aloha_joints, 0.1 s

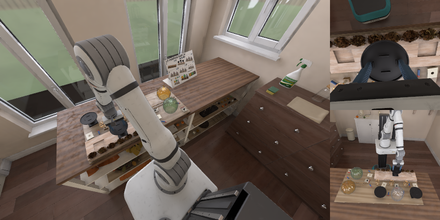R joints -10 29 120 0 31 -162, 507 78 142, 1 0 -100, 14 99 0, 69. Torso joints 543. Base. Head -40 49. Camera -17 100 791, 50 -42 -76, -64 -77 0
[-0.174, 0.513, 2.087, -0.004, 0.535, -2.822, 0.63, 0.543, 0.000, 0.000, 0.000, -0.698, 0.856]

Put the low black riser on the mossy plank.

[-0.172, 0.493, 2.084, -0.004, 0.559, -2.815, 0.69, 0.543, 0.000, 0.000, 0.000, -0.697, 0.856]
